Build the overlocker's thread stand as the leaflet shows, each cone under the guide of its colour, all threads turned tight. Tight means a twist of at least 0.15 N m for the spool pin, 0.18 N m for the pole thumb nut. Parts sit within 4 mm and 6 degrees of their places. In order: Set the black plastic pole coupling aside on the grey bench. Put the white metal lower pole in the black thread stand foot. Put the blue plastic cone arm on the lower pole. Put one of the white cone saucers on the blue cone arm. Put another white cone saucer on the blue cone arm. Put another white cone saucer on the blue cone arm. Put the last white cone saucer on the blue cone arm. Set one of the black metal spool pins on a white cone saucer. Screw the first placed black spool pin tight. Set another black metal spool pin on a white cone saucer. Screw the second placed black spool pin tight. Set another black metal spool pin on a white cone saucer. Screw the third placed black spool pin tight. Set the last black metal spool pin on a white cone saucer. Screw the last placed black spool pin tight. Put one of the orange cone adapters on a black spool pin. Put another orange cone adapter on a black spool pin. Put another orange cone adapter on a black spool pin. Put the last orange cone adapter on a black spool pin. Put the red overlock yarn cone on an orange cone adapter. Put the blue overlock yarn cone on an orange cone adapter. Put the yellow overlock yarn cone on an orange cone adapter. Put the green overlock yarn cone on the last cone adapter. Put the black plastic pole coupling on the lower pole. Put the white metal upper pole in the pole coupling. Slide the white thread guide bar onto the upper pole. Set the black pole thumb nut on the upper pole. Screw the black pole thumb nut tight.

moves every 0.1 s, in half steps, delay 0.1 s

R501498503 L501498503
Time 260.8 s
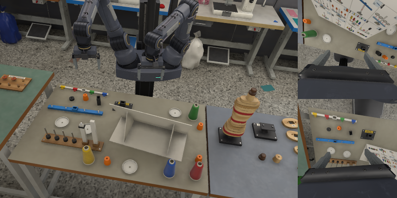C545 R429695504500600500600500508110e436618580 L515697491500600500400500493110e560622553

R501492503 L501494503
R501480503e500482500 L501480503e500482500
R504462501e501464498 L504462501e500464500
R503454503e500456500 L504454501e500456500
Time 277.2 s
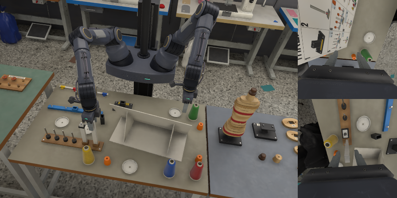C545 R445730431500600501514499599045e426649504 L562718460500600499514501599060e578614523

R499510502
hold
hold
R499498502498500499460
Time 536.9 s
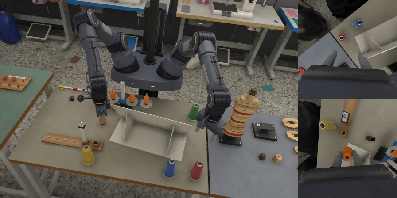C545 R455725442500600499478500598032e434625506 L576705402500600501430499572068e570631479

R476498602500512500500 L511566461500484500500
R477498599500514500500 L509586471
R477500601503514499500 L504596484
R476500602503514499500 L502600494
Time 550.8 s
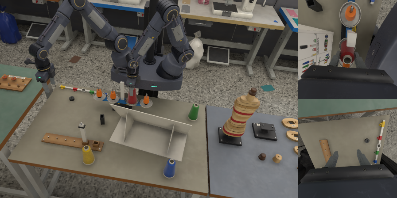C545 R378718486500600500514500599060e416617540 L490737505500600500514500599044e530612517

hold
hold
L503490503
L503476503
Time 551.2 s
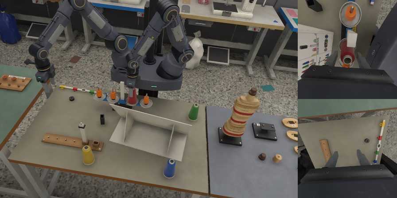C545 R378718486500600500514500599060e416617540 L490737505500600500514500599060e530612517

L503450503
L502422501
L503404499
L504396495
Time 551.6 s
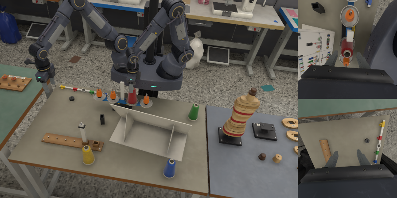C545 R378718486500600500514500599060e416617540 L490727505500600500514500599060e538608520

L514408476500496500508
L529432445500488500500
L541456420500482500500e535496495
L547478409500480500500
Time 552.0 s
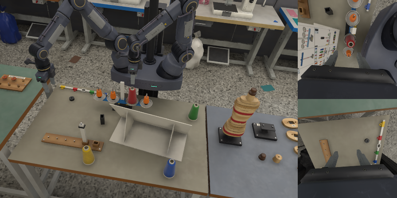C545 R378718486500600500514500599060e416617540 L493707499500600500510500599064e553603523

L549488405500480500500
L548492407500480500500
L551492406498480499500
L550492404498480499500
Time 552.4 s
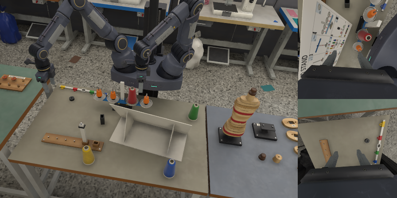C545 R378718486500600500514500599060e416617540 L503704478500600500495499600068e557604518

L550490404500480500500
L549490405500480500500
L549492405498480499500
L548492407498480499500
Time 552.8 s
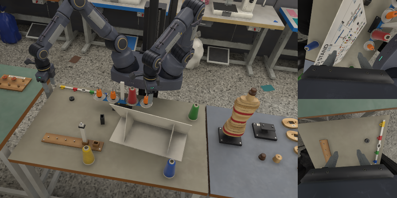C545 R378718486500600500514500599060e416617540 L514702456500600501479499598068e558607511

L552490402498480499500
L549490405500482500500
L548492407500480500500
L549492405498480499500
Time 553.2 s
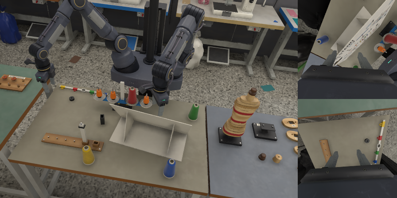C545 R378718486500600500514500599060e416616540 L524700435500600501465500594068e557613501

L548492407498480499500e488544445
L549494405497480501500e488554439
L548506407497478501500e493564432
L547526411500476500500
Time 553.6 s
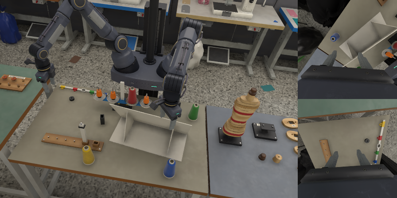C545 R378718486500600500514500599060e416617540 L535699414500600500451500587068e555623488

L539552425500480500500
L529576445
L518594466
L510604487
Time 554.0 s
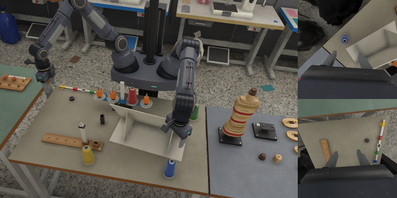C545 R378718486500600500514500599060e416617540 L543709397500600501440499580068e555639474

L503604497
L500598500
L501582503
L501558503
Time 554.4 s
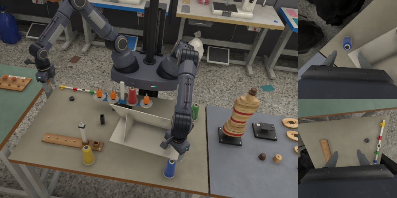C545 R378718486500600500514500599060e416617540 L544732395500600501440500580068e555649469

L501530503
L501510503
hold
hold
